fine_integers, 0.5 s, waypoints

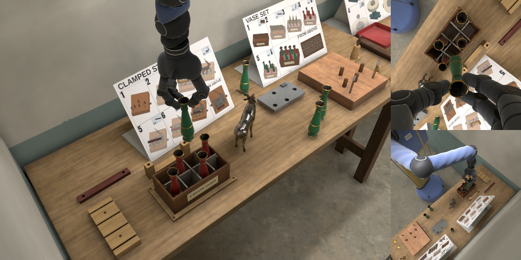R 770 -38 1124, 7 -14 -99, 94 34 2, 15, tips 0 -19 175, 15 19 177, -15 17 177. Base. Camera 280 538 1748, 45 -56 -70, -81 -58 -5
76988,-3812,112412,17274,24603,-1127,1493,0,-1937,17530,1517,1870,17727,-1517,1741,17711,0,0,0

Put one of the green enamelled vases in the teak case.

74903,-3297,106189,18636,23663,-1419,11,0,-1450,17367,1517,1200,17471,-1517,1449,17617,1,0,-1
